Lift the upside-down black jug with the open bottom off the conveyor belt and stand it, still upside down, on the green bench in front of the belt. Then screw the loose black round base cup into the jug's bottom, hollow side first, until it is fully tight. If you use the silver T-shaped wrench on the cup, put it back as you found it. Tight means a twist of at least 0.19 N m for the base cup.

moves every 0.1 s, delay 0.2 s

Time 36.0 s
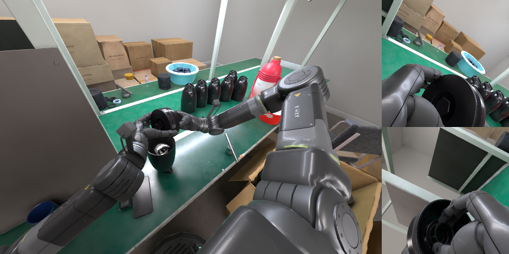C542 R484575337436474428425500566029t514524624i523568625m506570625r490543556l478542551e582536334 L481574334563526573576500434096t515516621i522389622m504394625r487397621l472399604e414602244

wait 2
Rt504529491i498486496m500487496
Rt501509498i500496499m500496499
Rt500499500i500501500m500501500
Rt500499500i500502500m500501500
Rt500499500i500502500m500502500
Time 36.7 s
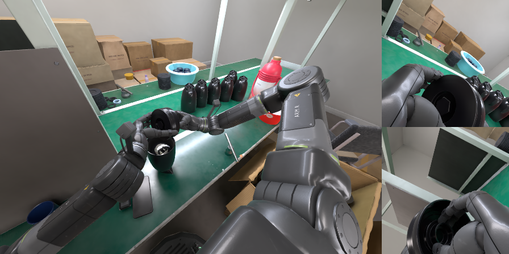C542 R484575337436474428425500566032t514523624i524568625m506571625r490543556l478542551e582536334 L481573334563526573575500434096t515517621i522389622m503394625r487398621l472399604e414602244

R499498497t501499500i500503500m500502500 Lt498476505i498514505m501507501r502505501
Rt501497499i500505500m500504499
Rm500504499
R500498499t500498500i499505501m500504500
R503500503m500504501
R508502508
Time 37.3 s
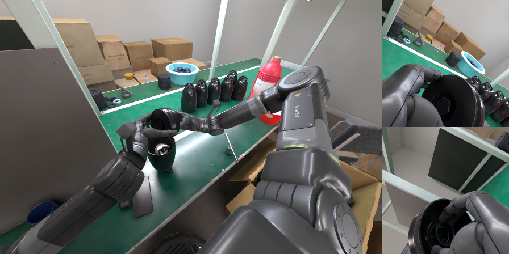C542 R484575337436474428425501566039t514519624i523572625m506575624r490543556l478542551e583536334 L481574334563526573576500435096t514516622i522389622m504394626r487397621l472399604e414602244

R514505515i500499500
R518506519i501498500
R518506519t500499500m500498500r500499502l500499502
R515504515t500501500m500496500r500497504l500499503 Lt500477505i498512504m501508501r501506501
R509502508m500495500r500498506l501498505
